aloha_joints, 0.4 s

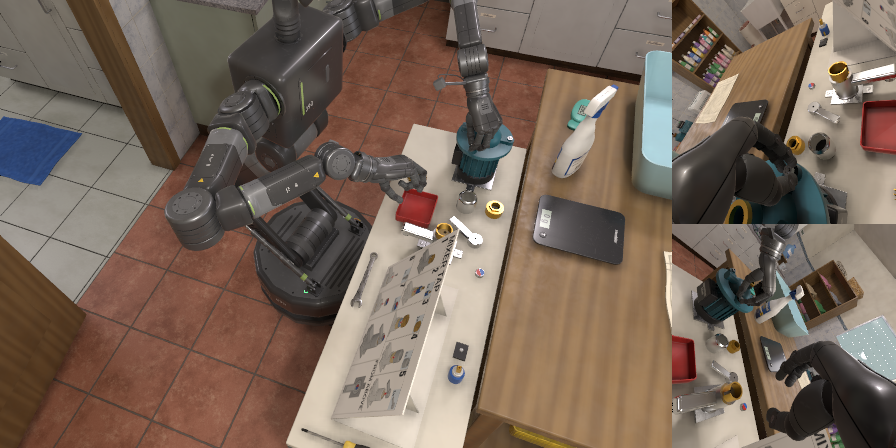R joints 111 70 -100 132 70 -38 11, 435 -155 1064, 46 8 -88, 45 84 31, 35, tips 15 22 124, 23 72 126, 6 72 125, -10 40 66, -21 39 59. L joints 114 50 -116 112 82 -43 30, 486 150 974, 0 0 -100, -80 60 0, 6, tips 15 -35 124, 24 -55 126, 7 -57 126, -10 -42 59, -22 -41 54. Torso joints 284. Base. Camera 708 -831 1976, -33 46 -82, 85 53 -4
[1.989, 0.875, -2.020, 1.948, 1.426, -0.750, 0.517, 0.06, 0.015, -0.035, 0.124, 0.024, -0.055, 0.126, 0.007, -0.057, 0.126, -0.010, -0.042, 0.059, -0.022, -0.041, 0.054, 1.930, 1.217, -1.737, 2.310, 1.219, -0.665, 0.192, 0.37, 0.015, 0.022, 0.124, 0.023, 0.072, 0.126, 0.006, 0.072, 0.125, -0.010, 0.040, 0.066, -0.021, 0.039, 0.059, 0.284, 0.000, 0.000, 0.000]

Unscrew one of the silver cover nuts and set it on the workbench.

[2.001, 0.704, -2.018, 2.039, 1.074, -1.206, 1.579, 0.00, 0.016, -0.041, 0.123, 0.023, -0.051, 0.124, 0.006, -0.053, 0.124, -0.010, -0.042, 0.059, -0.021, -0.041, 0.054, 1.927, 1.217, -1.739, 2.309, 1.215, -0.662, 0.193, 0.37, 0.015, 0.021, 0.125, 0.023, 0.072, 0.126, 0.006, 0.072, 0.125, -0.011, 0.040, 0.066, -0.021, 0.038, 0.060, 0.285, 0.000, 0.000, 0.000]
